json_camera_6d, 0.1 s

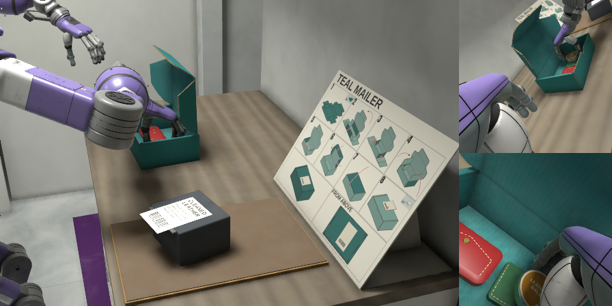R -177 -24 1415, 1 90 44, 91 -19 37, 49, tips 15 15 124, 21 78 125, 5 79 125, -12 73 122. L -445 -282 1644, 18 92 35, -88 0 47, 79, tips 15 0 124, 21 -94 125, 4 -94 125, -12 -95 121. Base. Camera 633, 0 -90 -44
{"right": {"position": [-0.177, -0.024, 1.415], "rotation": [-0.420, -0.400, 0.815, 0.907, -0.194, 0.372], "gripper": 0.049, "thumb": [0.015, 0.015, 0.124], "index": [0.021, 0.078, 0.125], "middle": [0.005, 0.079, 0.125], "ring": [-0.012, 0.073, 0.122]}, "left": {"position": [-0.445, -0.282, 1.644], "rotation": [-0.438, 0.395, -0.808, -0.880, -0.005, 0.475], "gripper": 0.079, "thumb": [0.015, 0.000, 0.124], "index": [0.021, -0.094, 0.125], "middle": [0.004, -0.094, 0.125], "ring": [-0.012, -0.095, 0.121]}, "base": [0.000, 0.000, 0.000]}

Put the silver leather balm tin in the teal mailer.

{"right": {"position": [-0.177, -0.019, 1.418], "rotation": [-0.421, -0.401, 0.814, 0.907, -0.197, 0.372], "gripper": 0.034, "thumb": [0.016, 0.032, 0.122], "index": [0.020, 0.069, 0.124], "middle": [0.004, 0.073, 0.124], "ring": [-0.012, 0.073, 0.122]}, "left": {"position": [-0.445, -0.282, 1.645], "rotation": [-0.438, 0.394, -0.808, -0.880, -0.005, 0.475], "gripper": 0.080, "thumb": [0.015, 0.000, 0.124], "index": [0.021, -0.094, 0.126], "middle": [0.004, -0.093, 0.125], "ring": [-0.012, -0.095, 0.121]}, "base": [0.000, 0.000, 0.000]}
